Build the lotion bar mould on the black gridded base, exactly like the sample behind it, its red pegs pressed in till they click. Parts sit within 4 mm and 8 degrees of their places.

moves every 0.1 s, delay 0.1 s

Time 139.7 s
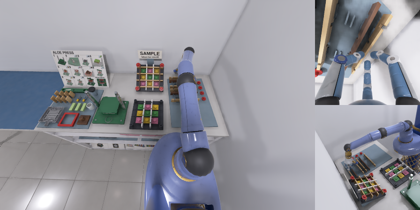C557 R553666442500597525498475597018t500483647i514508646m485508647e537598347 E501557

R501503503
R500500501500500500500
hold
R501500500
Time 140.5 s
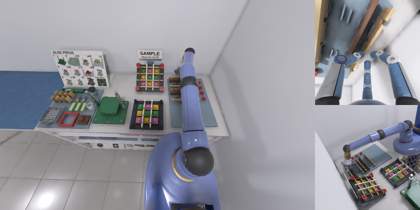C557 R554668443500597526498474597018t500483647i514508646m485508647e540603347 E501557

R501509501
R501513500500501500500
R501514500t500499500m499501500
R501510500
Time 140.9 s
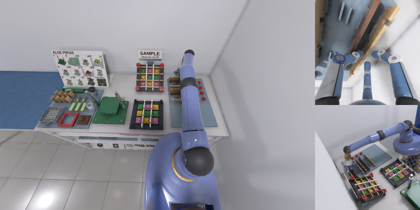C557 R554672444500597526499474597024t500480647i517510646m482510646e541605348 E501557

R500506500
R499502500
hold
hold
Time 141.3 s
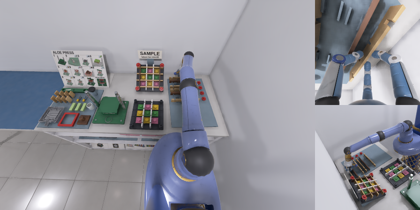C557 R554674444500597526499474597024t500480647i517510646m482510646e541607348 E501557

hold
Rt500507501i495497501m505497501
Rt500513497
Rt500514495i495497500m505497500
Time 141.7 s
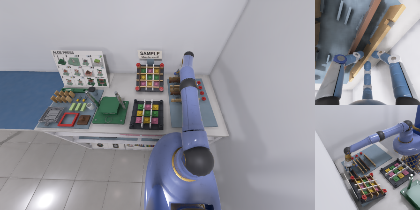C557 R554674444500597526499474597019t500484647i516509647m484509647e541607348 E501557

Rt500516493m504498499
Rt500515493i495495498m506495498
Rt500515492i494492496m507492496
Rt500516491i493488495m507489496
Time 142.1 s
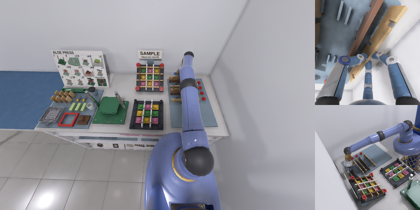C557 R554674444500597526499474597013t500492645i513511648m487511648e541607348 E501557

Ri494486495m506486495
Ri494486494m506486494
hold
hold
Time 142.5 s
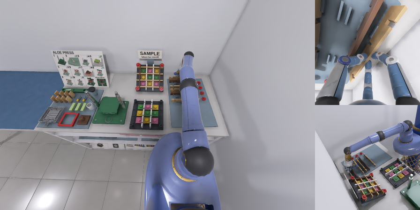C557 R554674444500597525499475597011t500491645i513510648m487510648e541607348 E501557

R500494500
R500487500
R500474500
R501466498
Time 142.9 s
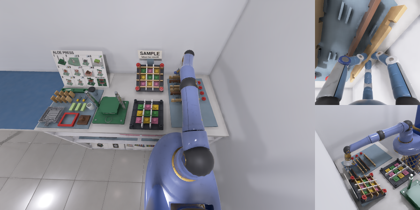C557 R554670444500597526499474597011t500491646i513509647m487509647e541605348 E501557

R501472487
R500483477e466451488
R498488471e468454485
R500491464499501500500
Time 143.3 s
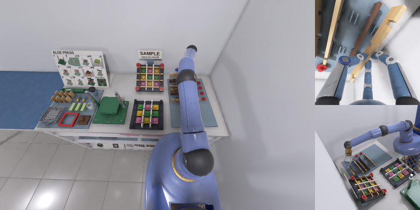C557 R554661439499597526499474597011t500491646i513509647m488509647e534590345 E501557

R500496454498501500500
R498499447497501500500
R497500446
R494500447497501499500e483468472
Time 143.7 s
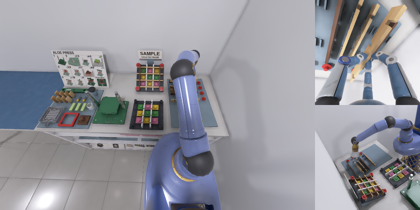C557 R554659417499597525500475597011t500491646i512509647m488509647e524570334 E501557

R488499448496501500500e483472472
R479499452495501500500
R472500457496501500500
R464501463496501500500
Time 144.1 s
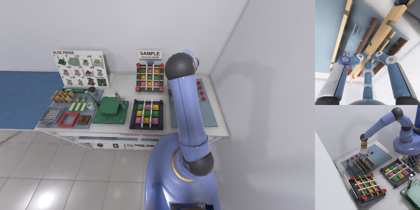C557 R547659395500598521501479598010t500491646i512509647m488509647e517556322 E501557

R458500468496501500500
R454500474496501500500
R451500479496501500500
R449500484497501500500e474501481
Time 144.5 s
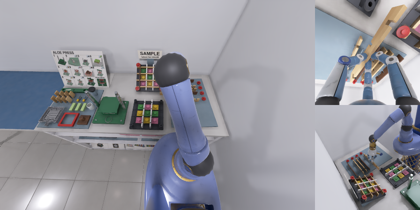C557 R528659382500599517502483599010t500491646i512509647m488509647e509550310 E501557

R449500487497501500500e474503483
R448500488e476503484
R448499488e478503483
R448499488e480505483
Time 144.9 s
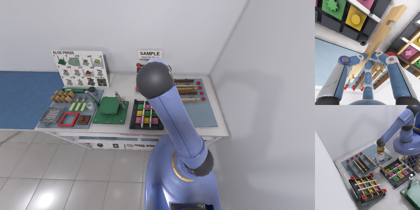C557 R506659375501599514503486599010t500491646i512509647m488509647e498551302 E501557

R450500489e481506485
R456501491e483506488
R464502492e486506491
R476504494e490506495
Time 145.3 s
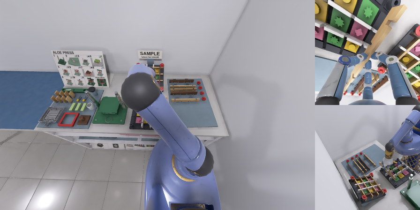C557 R488659371501599513503487599010t500491646i512509647m488509647e489553295 E501557

R487506497
R494505499
hold
hold
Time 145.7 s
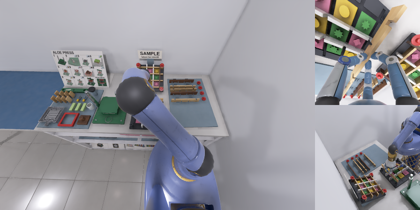C557 R480661369501599513503487599010t500491646i512509647m488509647e486555293 E501557

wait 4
R500500499
R499500498
R499501498501500499500
R500503499
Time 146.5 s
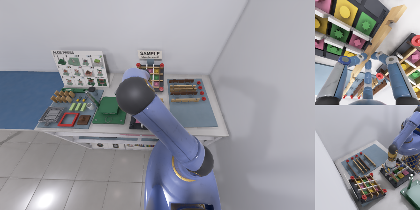C557 R480661369500599513503487599010t500491646i512509647m488509647e486555293 E501557

R500505500
R500506500
R500505500
R500504500
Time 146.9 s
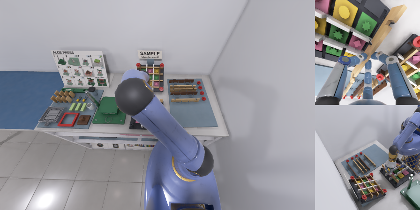C557 R480663369501599514503486599010t500491646i512509647m488509647e485556293 E501557

R500505500
R500505500
R500505500
R501505500
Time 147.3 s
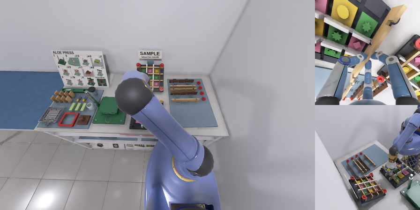C557 R480665369501599514503486599010t500491646i512509647m488509647e484557294 E501557

R501505500
R500505500
R500505500
R500505500
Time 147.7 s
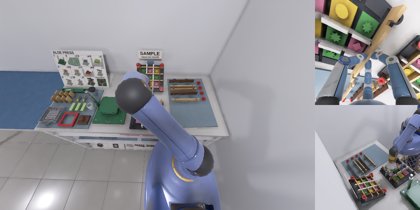C557 R480668369501599514503486599010t500491646i512509647m488509647e484558295 E501557

R500505499
R500505499
R500505500
R500505500
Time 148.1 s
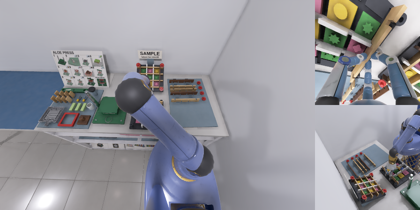C557 R480670369501599514503486599010t500491646i512509647m488509647e483558296 E501557

R500505500
R500505500
R500505500
R500503500
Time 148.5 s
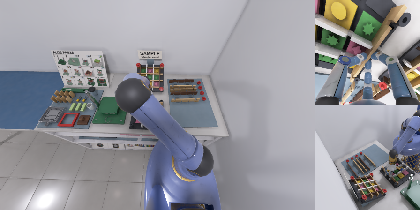C557 R480673369501599514503486599010t500491646i512509647m488509647e483560297 E501557

R501501500
hold
R500500500
hold
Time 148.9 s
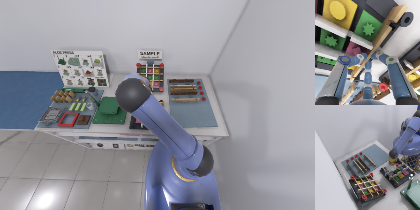C557 R480674369501599514503486599010t500491646i512509647m488509647e483560298 E501557

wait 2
Rt500511494i496494497m505494497
Rt500503499i499498500m501498500
Rt500499500i501500500m499500500
Rt500498500i502500500m498500500
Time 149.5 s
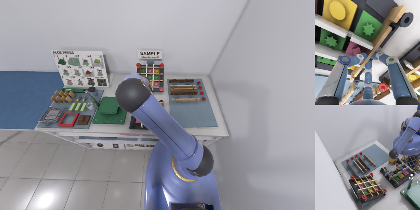C557 R480674369501599514503486599011t500491646i512510647m488510647e483560298 E501557

Rt500498499m498500499
Rt500498500i503501500m497501500
Rt500498500i503501500m497501500
Rt500499500i504501500m497501500
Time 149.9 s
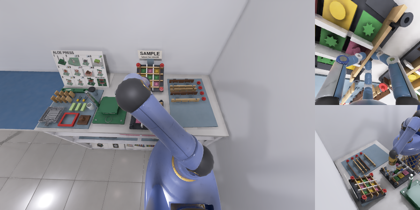C557 R480674369501599514503486599015t500487646i513511647m486511647e483560298 E501557

Rm497501500
R500498500i504501501m496500501
R500495501
R500491501i504500501m497500501
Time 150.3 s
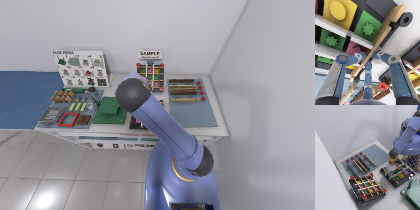C557 R480673369501599514503486599019t500486646i516512647m484511647e483560298 E501557

R502486501i501500500m500501500
R508478504t500498500i499499500m502499500e505492494
R517476510i497498500m503498500
R530484519499500500500t500497501
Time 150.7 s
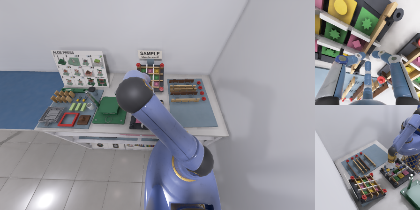C557 R482666371501599514503486599020t500485646i517511647m484511647e485557296 E501557

R540493525498500500500i498498500
R544498528498499500500m500499499
R544500527497499500500
R545500527497499500500
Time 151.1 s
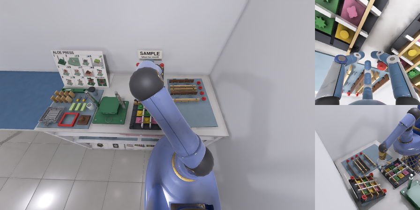C557 R497663380501599512502488599018t500483647i515509647m485509647e492556304 E501557

R544500527497499500500e518512530
R544500527497499500500e518515531
R544500527496499500500e521517531
R545500527497498500500e525518530
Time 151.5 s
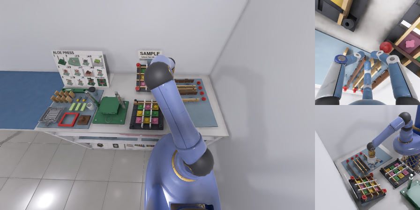C557 R516663392500600507501493600018t500483647i515509647m485509646e500562318 E501557

R544500527497498500500e527520529
R543500527497499500500e529522528
R543500527e529523527
R542501526499500500500
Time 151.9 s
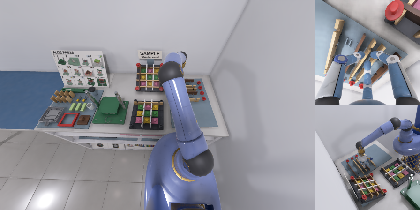C557 R537663405500600500499500600018t500483647i515509647m485509646e512571331 E501557

R539503524
R532507519
R522510513501499500500
R511511507
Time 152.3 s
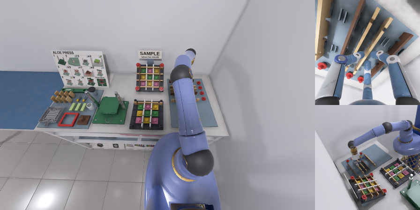C557 R552664414500600499499501600018t500483647i515509647m485509646e525581340 E501557

R504509503
R501505501
hold
hold
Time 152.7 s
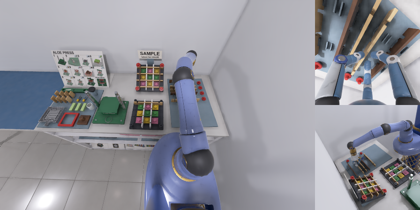C557 R555668416500600500498500600018t500483647i515509647m485509646e528585342 E501557

hold
R500499500
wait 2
R500504500t500499500i501500499
R500509500t500495500i504502499m496502500
R499512500500501500500i504502500
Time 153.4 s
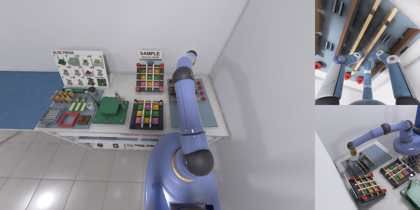C557 R555669416500600500498500600018t500483647i515509647m485509646e528585342 E501557

R499513500
R500510500
R500506500
hold
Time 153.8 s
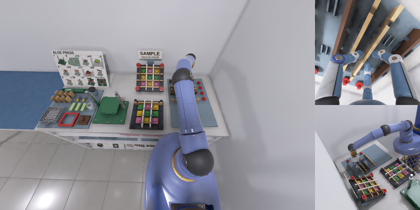C557 R555674416500600500499500600027t500478647i518511647m481511646e528588343 E501557

hold
hold
Rt500507501i495497500m505497501
Rt500512497
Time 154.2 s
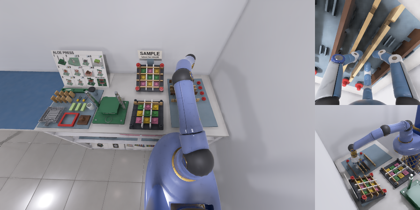C557 R554674416500600500499500600027t500479647i518511647m481511646e528588343 E501557

Rt500514496i494496500m505497500
Rt500514494m504497499
Rt500513495i495496499m505496499
Ri494493497m507493497
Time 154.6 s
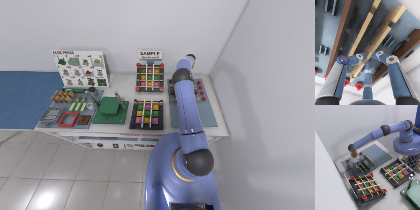C557 R554674416500600500499500600013t500490645i514510648m486510648e528588343 E501557

Ri493490496m507491497
Ri493487494m507488495
Ri494486494m507487494
Rm506486494
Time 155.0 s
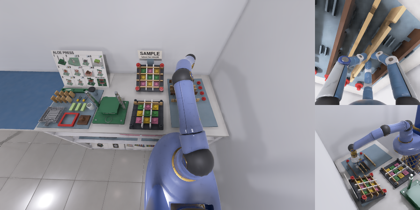C557 R554674416500600500499500600011t500491646i513509648m487509648e528588343 E501557

hold
hold
R500494500
R500486499
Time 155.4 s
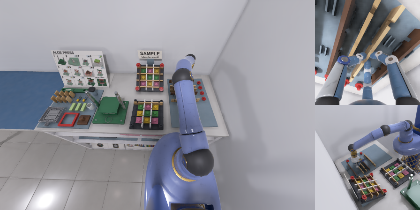C557 R554674416500600500499500600011t500489646i513508647m487507647e528588343 E501557

R500473498
R499465495
R492469480
R485480462500501500500e473460475
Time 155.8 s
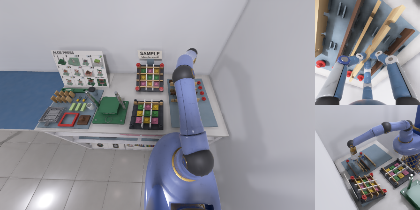C557 R554662414500600501499499600011t500489647i513507647m487507647e527582341 E501557

R481490452e470460469
R480497450499501500500e474464468
R476500451499501500500e478468467
R472500453499501500500e480472466
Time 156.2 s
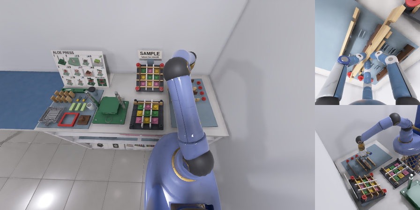C557 R547659397500600501500499600011t500489647i513507647m487507647e516564328 E501557

R466500457499501500500e481476467
R461500462499501500500e481480468
R457500467499501500500e481485470
R453500470499501500500e481489471
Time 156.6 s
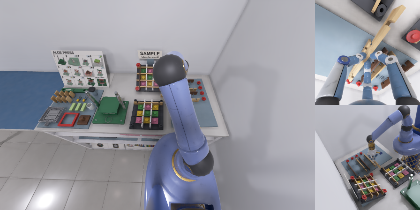C557 R530659376500600502501498600011t500488647i512507647m487507647e508553313 E501557

R451500475499501501500e482492473
R450499479499501501500
R449500481499501500500
R448500481
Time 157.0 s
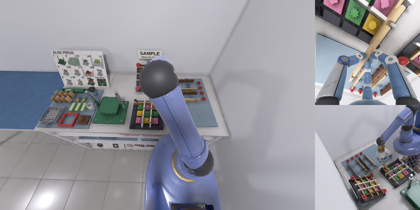C557 R509659365500600501503499600011t500488647i512507647m487507647e500549301 E501557

R448500482
R451500484500500501500
R458502486e484504486
R467505489e485506490
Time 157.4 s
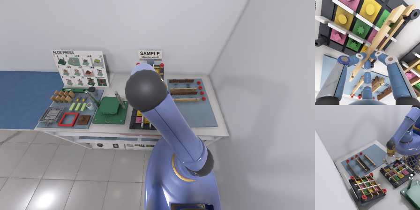C557 R487659358500600501503499600011t500488647i512507647m488507647e493549292 E501557

R479507493
R490508497
hold
hold
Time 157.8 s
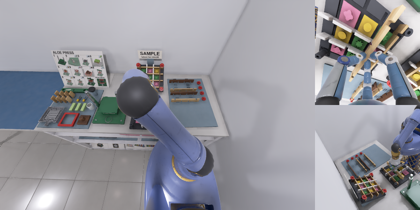C557 R479662355500600501503499600011t500488647i512507647m488507647e488551290 E501557

hold
hold
R500500500
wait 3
R501500501498500499500
